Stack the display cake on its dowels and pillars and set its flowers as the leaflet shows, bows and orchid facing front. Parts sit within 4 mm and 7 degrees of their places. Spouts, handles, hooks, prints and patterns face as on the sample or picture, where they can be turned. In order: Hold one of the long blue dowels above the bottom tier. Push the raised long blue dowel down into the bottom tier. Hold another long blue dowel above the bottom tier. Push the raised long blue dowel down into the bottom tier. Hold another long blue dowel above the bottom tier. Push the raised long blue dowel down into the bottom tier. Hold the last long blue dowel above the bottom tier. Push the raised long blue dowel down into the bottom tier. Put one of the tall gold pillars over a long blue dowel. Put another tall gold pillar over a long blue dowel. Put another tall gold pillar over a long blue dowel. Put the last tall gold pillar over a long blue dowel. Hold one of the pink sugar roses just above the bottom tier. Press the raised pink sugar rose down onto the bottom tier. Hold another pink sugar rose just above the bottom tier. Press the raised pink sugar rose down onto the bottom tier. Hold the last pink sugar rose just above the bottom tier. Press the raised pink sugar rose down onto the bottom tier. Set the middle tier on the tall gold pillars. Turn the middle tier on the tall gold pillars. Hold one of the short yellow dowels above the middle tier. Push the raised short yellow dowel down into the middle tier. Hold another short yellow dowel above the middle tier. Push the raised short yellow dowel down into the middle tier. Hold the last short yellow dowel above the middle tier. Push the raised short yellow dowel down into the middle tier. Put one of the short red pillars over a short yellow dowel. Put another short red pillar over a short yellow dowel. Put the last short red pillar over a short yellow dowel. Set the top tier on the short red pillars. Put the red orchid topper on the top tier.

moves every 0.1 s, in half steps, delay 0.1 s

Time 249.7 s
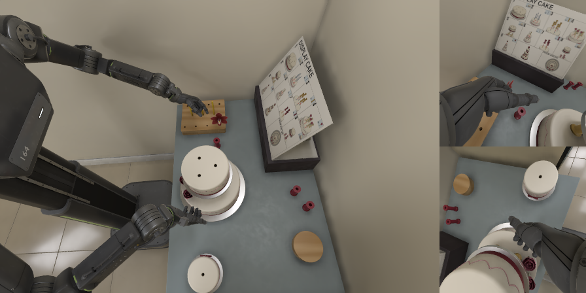C562 R468680290548542577504587450000t554580567i520567588m504571593r489566589l474557576e385639225 L463687385535563430428471437036t543484604i514412604m504458574r491460571l476461566e359636420

Lt484518497
Lt491507498m500501497r500501495
Ri500501500
Rt499501499i500506503m500503502
Rt497503498i501524507m500517507r500508504l499503502 Ll501500500
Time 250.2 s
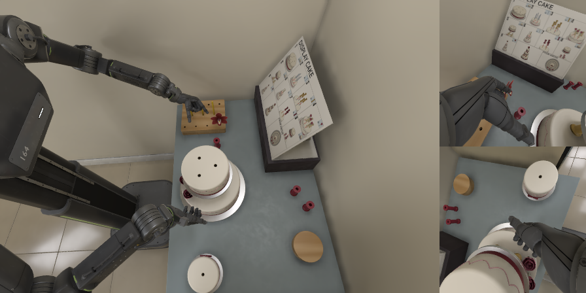C562 R468680290548542577504587450000t554580567i520567588m504571593r489566589l474557576e385639225 L463687385535563430428471437060t514510604i513412604m505463563r491466556l481467550e359636420

Rt496504497i502538503m500535507r499526508l498515507
Rt493506496i502542490m500547494r497543500l495532504
Rt496504497i502528486m500537486r497541491l495536497
Rt496503499m500517489r498525488l496526491
Rt498501500m500507494r499511492l498512492
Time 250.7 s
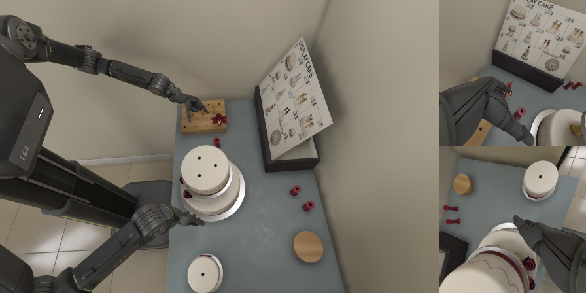C562 R468680290548542577504587450022t548586563i522618584m504623591r486613589l468594580e385639225 L463687385535563430428471437060t513510603i513412604m505463563r491466556l482467550e359636420

Ri500502498m500504497r499505495l499506494
Ri500501499m500503497r500504496l499504496 L496498501t500498501i500503501
L488496516503496497500t500493501i500508499
Rr500501499 L476496534506488492500t500490498i500512493
L459504555509478487500t499489493i500512488
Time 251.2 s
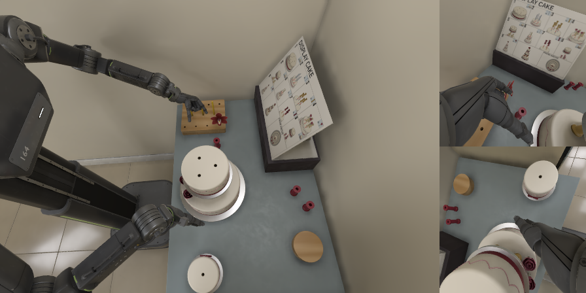C562 R468680290548542577504587450025t546587563i523621581m504628586r485622582l466603571e385639225 L462687387537563431429472436053t513507604i513420605m505463563r491466556l482467550e359636420

L449516570512470482500t500492494i500510488
L445526578515466479500i501510493
L448530579517462479500i501510497
L453536582517462479500t499504489i501505499
L457540583517462479500t499499488i501505500
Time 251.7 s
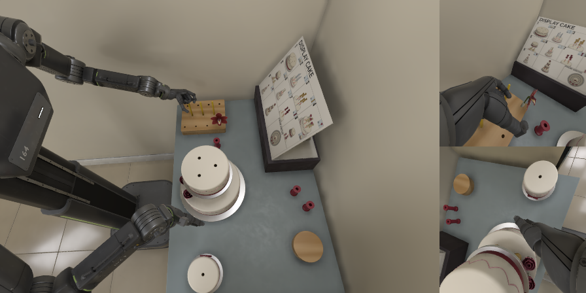C562 R468680291548542577504587450025t546587563i523621581m504628586r485622582l466603571e385639225 L454690401556562445440485422031t514493604i513436591m505463563r491466556l482467550e343640411

L464546571514468482500t500491491i500504500
L473548551511474487500t500489495
L483536530t501490497i500502500
Lt500496499
hold
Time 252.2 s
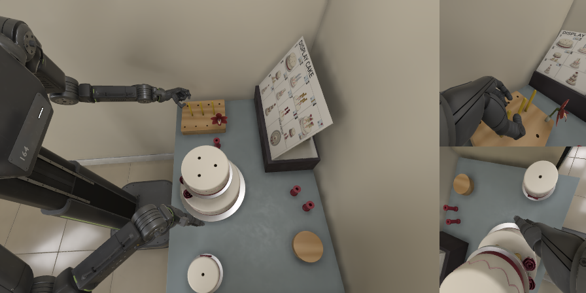C562 R468680290548542577504587450025t546587563i523621581m504628586r485622582l466603571e385639225 L447699415573559465457499410018t514483590i514442591m505463562r491466556l482467550e338647393

Lt500499500
Lt500501500i500501500
Lt501496499i501505498m500500499r500500498l500500499
Lt501498500i500501500m500501500r501500500l500500499
Lt500496499i500503499m500500499r500500499
Lt500499501i499497501m500500501r500500501l500500501
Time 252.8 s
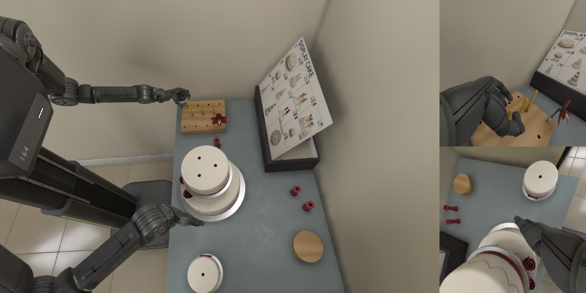C562 R468680290548542577504587450025t546587563i523621581m504628586r485622582l466603571e385639225 L447700415573559466458500409013t514480590i515445590m505463562r491466555l482467549e338648392

hold
hold
L499516498
L499532498
L499546498
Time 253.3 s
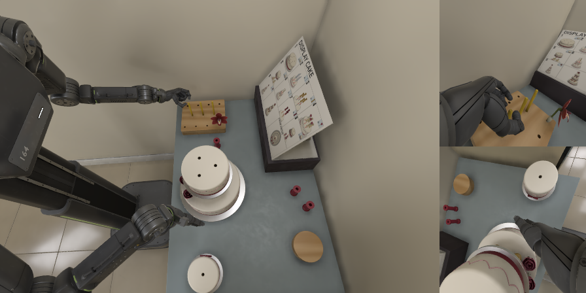C562 R468680290548542577504587450025t546587563i523621581m504628586r485622582l466603571e385639225 L448701415573559466458500409014t514479591i514442591m505463563r491466556l482467550e338648392

L499546498
L498532499
L498516499
hold
hold
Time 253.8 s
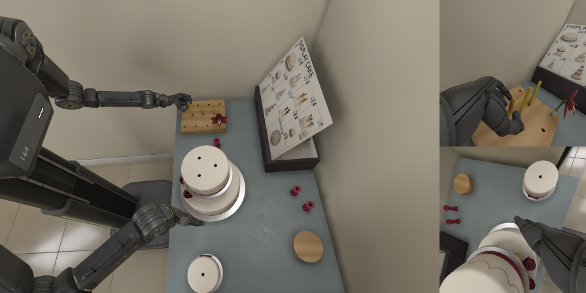C562 R468680290548542577504587450025t546587563i523621581m504628586r485622582l466603571e385639225 L448708415573559466458500409014t514479591i514442591m505463563r491466556l482467550e342650389

hold
R502488491495496495500 Lt501495499i501505500
R505476482489490491500
R510464468481482485500 Lt500496500i500505500
R513460459476478482500 Li500505500
R517458456473474479500 Lt500499500i501505500
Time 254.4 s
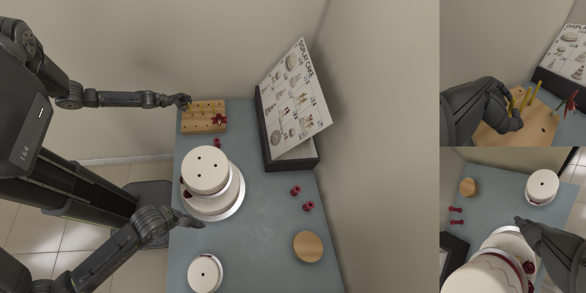C562 R469677288546544577510584446025t546587563i523621581m504628586r485622582l466603571e386638223 L448708415573559466458500409007t515475590i515447592m505463563r491466556l482467550e342650389

R515460458471474477500 Lt500498500i501505500
R512460461470472475500 Lt500497500i500505500
R507460467470474475500 Lt500497500i500505500
R501456475471474477500 Lt500499500i500501500
R494454485471474477500 Lt500499498i500502498m500500499r500500499l501500499
